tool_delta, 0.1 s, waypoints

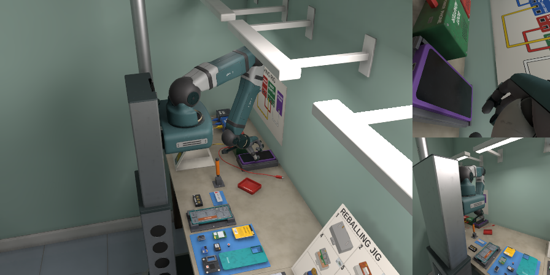R 226 1013 1492, 57 82 -7, 37 -17 91, 19, tips 17 23 106, 17 71 108, 6 43 74. Base. Camera 1095, -1 52 85, 100 3 0

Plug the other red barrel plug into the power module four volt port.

R467480535514503510499t500499500i500500500m500500500 B500500499
